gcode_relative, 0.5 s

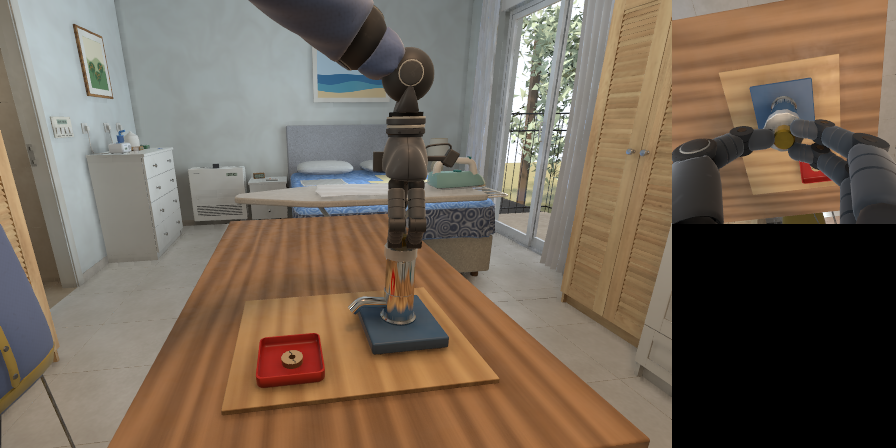R 837 89 997, 0 0 -100, -12 -99 0, 16, tips 0 -22 158, 15 16 160, -15 16 159. Base. Camera 698 -468 1197, 5 96 -28, 100 -5 -1

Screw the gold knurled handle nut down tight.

G91 G1 X0.4 Y0.5 Z-1.0 A0.1 B-0.2 C-58.5 S1.1
